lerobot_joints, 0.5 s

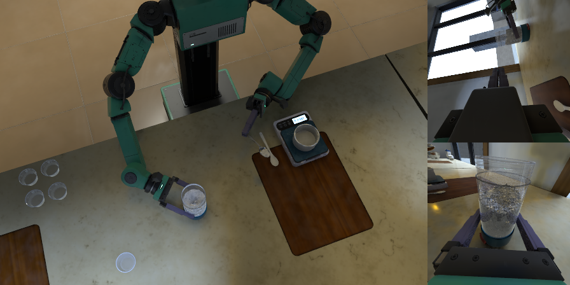R joints 72 49 -115 51 32 49 -128, 653 -250 60, 65 72 -24, 74 -67 0, 74. L joints 36 53 -67 107 -102 -17 60, 495 -18 143, 71 -70 7, 13 4 -99, 2. Torso joints 671. Camera 1028 -317 1363, -40 14 -91, 33 94 0
{"right_j1.pos": 71.5, "right_j2.pos": 49.0, "right_j3.pos": -115.3, "right_j4.pos": 51.4, "right_j5.pos": 32.3, "right_j6.pos": 49.1, "right_j7.pos": -128.5, "right_grip.pos": 92, "left_j1.pos": 36.4, "left_j2.pos": 52.5, "left_j3.pos": -67.3, "left_j4.pos": 106.8, "left_j5.pos": -102.4, "left_j6.pos": -17.1, "left_j7.pos": 60.0, "left_grip.pos": 3, "t1.pos": 670.5}

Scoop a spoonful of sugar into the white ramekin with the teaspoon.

{"right_j1.pos": 71.6, "right_j2.pos": 48.9, "right_j3.pos": -115.3, "right_j4.pos": 51.4, "right_j5.pos": 32.3, "right_j6.pos": 49.0, "right_j7.pos": -128.4, "right_grip.pos": 85, "left_j1.pos": 43.7, "left_j2.pos": 72.3, "left_j3.pos": -78.3, "left_j4.pos": 109.3, "left_j5.pos": -122.8, "left_j6.pos": -29.5, "left_j7.pos": 90.3, "left_grip.pos": 0, "t1.pos": 670.5}
